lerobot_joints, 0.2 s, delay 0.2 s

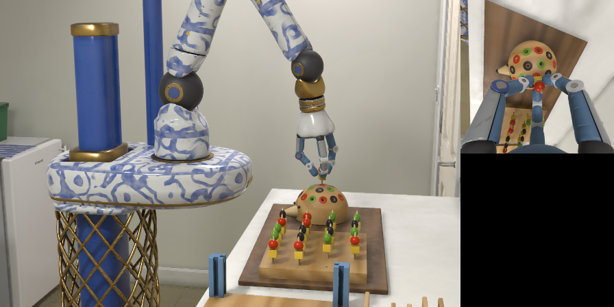R joints 2 15 -11 132 21 29 -20, 415 -46 128, 13 10 -99, 98 -19 11, 16, tips 0 -14 146, 15 10 147, -13 8 146. Torso joints 570. Base. Camera 558 -1656 503, -22 96 -20, 98 22 -1
{"j1.pos": 2.3, "j2.pos": 14.7, "j3.pos": -11.0, "j4.pos": 131.7, "j5.pos": 20.6, "j6.pos": 29.3, "j7.pos": -20.0, "grip.pos": 11, "thumb_x.pos": 0.0, "thumb_y.pos": -14.2, "thumb_z.pos": 146.3, "index_x.pos": 15.1, "index_y.pos": 9.5, "index_z.pos": 146.6, "middle_x.pos": -13.4, "middle_y.pos": 7.9, "middle_z.pos": 145.9, "t1.pos": 570.0, "forward.pos": 0.0, "left.pos": 0.0, "turn_left.pos": 0.0}

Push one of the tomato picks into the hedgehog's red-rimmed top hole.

{"j1.pos": 2.3, "j2.pos": 14.7, "j3.pos": -11.0, "j4.pos": 131.7, "j5.pos": 20.6, "j6.pos": 29.3, "j7.pos": -20.0, "grip.pos": 19, "thumb_x.pos": 0.0, "thumb_y.pos": -20.9, "thumb_z.pos": 146.3, "index_x.pos": 19.7, "index_y.pos": 11.9, "index_z.pos": 146.5, "middle_x.pos": -17.9, "middle_y.pos": 10.4, "middle_z.pos": 145.8, "t1.pos": 569.9, "forward.pos": -0.1, "left.pos": -0.1, "turn_left.pos": 0.0}
